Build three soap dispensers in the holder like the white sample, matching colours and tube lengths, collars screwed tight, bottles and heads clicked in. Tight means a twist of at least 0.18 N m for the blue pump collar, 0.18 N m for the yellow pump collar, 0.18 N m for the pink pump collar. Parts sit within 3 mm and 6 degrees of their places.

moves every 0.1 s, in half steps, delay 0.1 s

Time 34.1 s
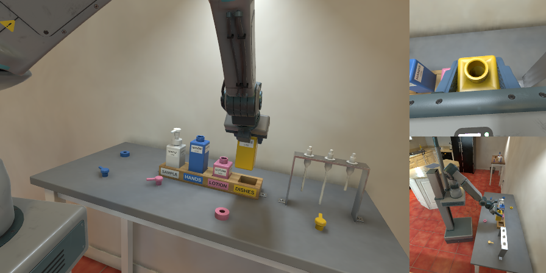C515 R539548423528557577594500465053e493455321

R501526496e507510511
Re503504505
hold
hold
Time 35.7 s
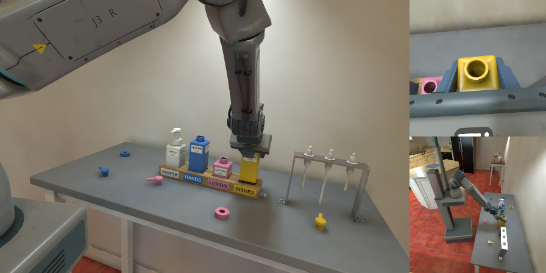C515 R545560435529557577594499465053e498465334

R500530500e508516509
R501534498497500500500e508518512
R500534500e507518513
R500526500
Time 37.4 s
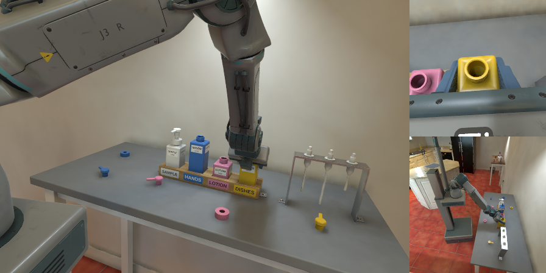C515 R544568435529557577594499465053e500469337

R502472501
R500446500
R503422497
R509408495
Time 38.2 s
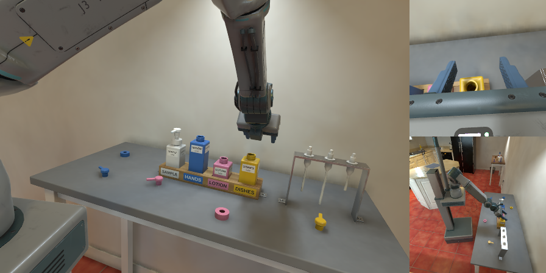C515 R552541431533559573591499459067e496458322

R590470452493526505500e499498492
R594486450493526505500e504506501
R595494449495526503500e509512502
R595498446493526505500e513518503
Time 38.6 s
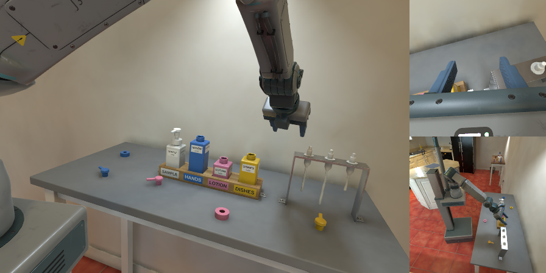C515 R572535420544564563582500443067e497460321

R586500451493524505500e514520508
R572502458495522503500e514520508
R552508470496516502500e512520507
R535514479499510502500e509516508
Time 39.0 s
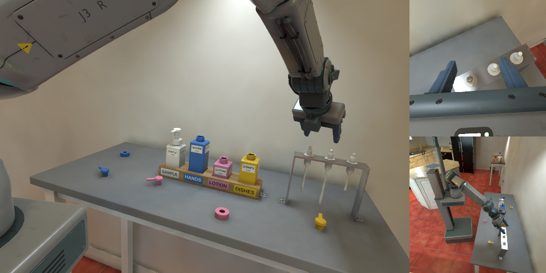C515 R589535410551568552571500430067e500465322

R519512489
hold
hold
hold
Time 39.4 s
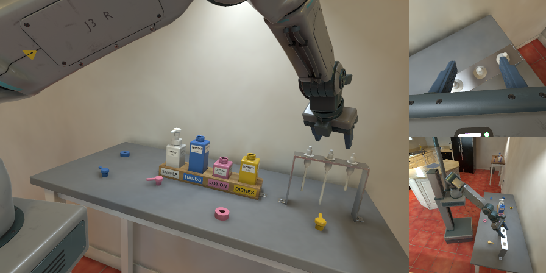C515 R593537408552569550569500428067e501466322

hold
hold
R502524501500500500466
R506546502
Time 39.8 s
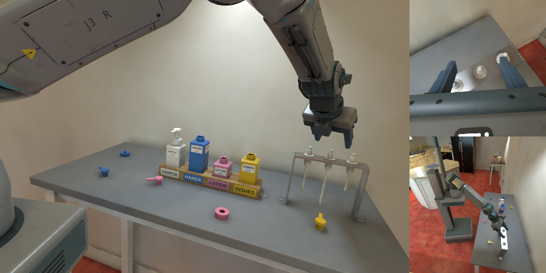C515 R592539408553569551569500428066e502467322

R507548503
R505534504
R502516501
hold
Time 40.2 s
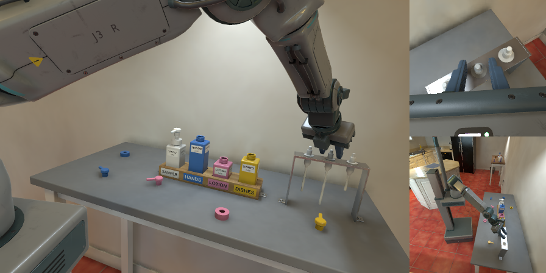C515 R594547409552569550569500428033e504471324

hold
hold
R500500500500500500466
hold
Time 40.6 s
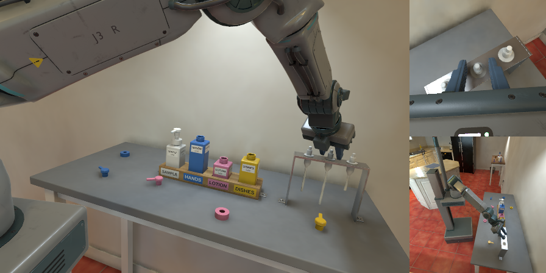C515 R594547409552569550569500428013e504471324

hold
hold
R500496500
R500472500
R500442500
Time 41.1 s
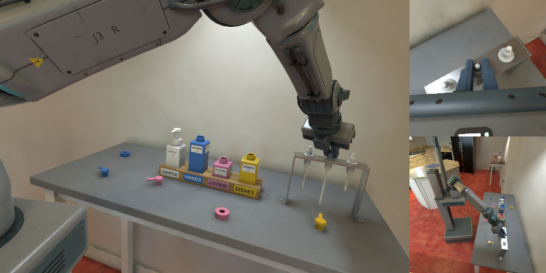C515 R594545409552569550569500428012e504470324

R497416500
R499402502
R500392500
R500388500
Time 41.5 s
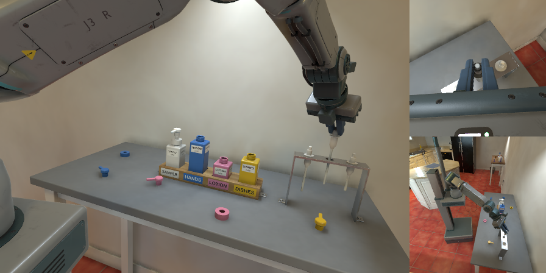C515 R594524409552569550569500428012e500464321

R496388502
R489392507
R459412519498492499500
R428434532498484499500
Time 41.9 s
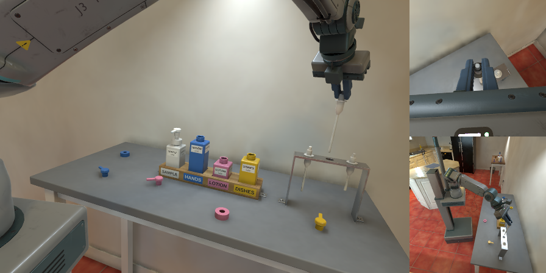C515 R590502411551569551571500429012e495457320

R405462539500476500500
R395486544502472501500
R394502546500472500500
R391510546500470500500
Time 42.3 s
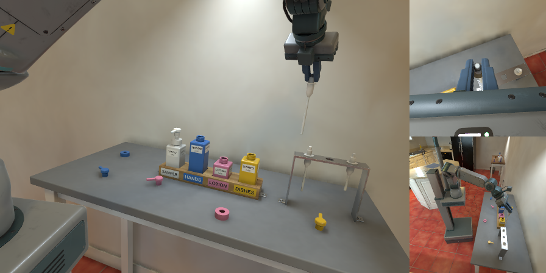C515 R568497420541569560583500444012e489450315

R390512545500470500500
R392512541500472503500
R392514544500472503500
R392514544500470500500
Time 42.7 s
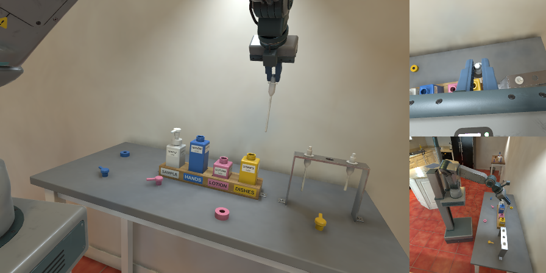C515 R544500429527569567593500463012e487448313

R392514544500470500500e511510496
R391512543500470500500e517518498
R392512541500472500500
R395512541502472501500
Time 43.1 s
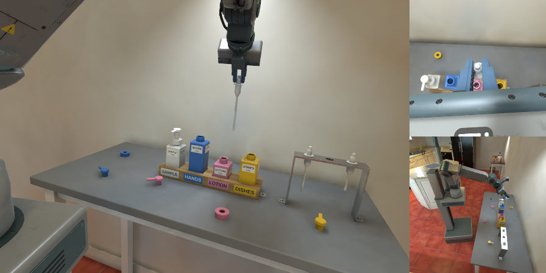C515 R521503439512569571599499483012e489449313

R402512539502474501500
R417514533499476502500
R437518524499482502500
R459520516500490500500
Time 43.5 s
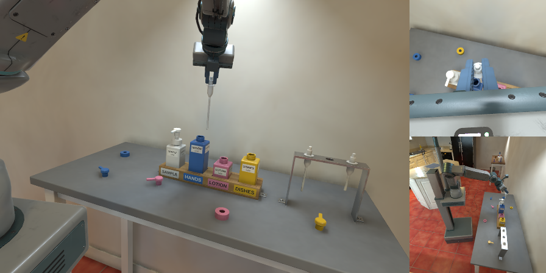C515 R503506446500569572600500501012e491452317

R479514506
R493504502500498500500
hold
hold
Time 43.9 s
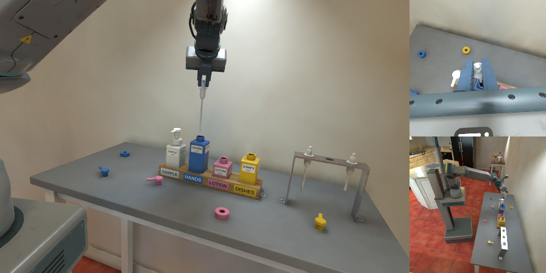C515 R500508447498569572600500503012e491452318

hold
hold
R501520498
R504546498
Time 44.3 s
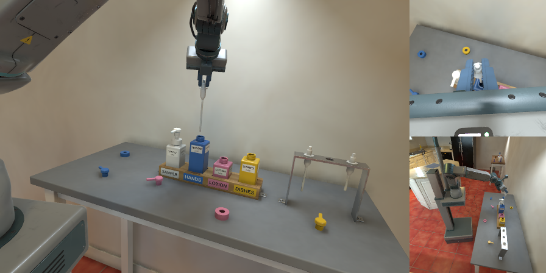C515 R500509447498569572600500503012e491453318

R504568498
R501582498
R498590499
R497592500e507512529
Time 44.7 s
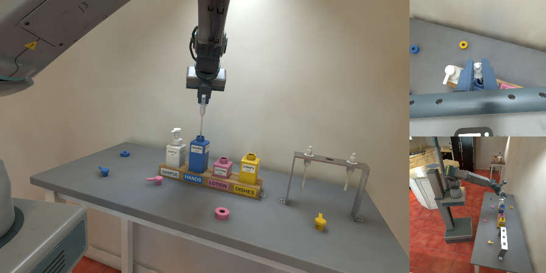C515 R501526447498569573600500503012e494456321

R498582499e505510529
R501568498e504510527
R501552498e502508522
R500540500
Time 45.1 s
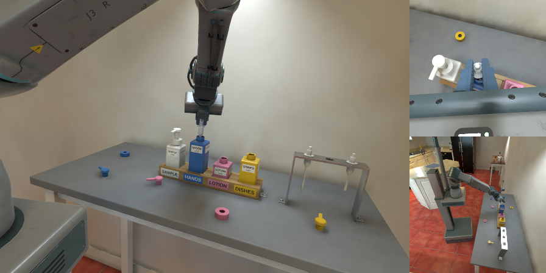C515 R501542447498569573600500503012e495459327

R500532500
R498526499
R498514499
hold
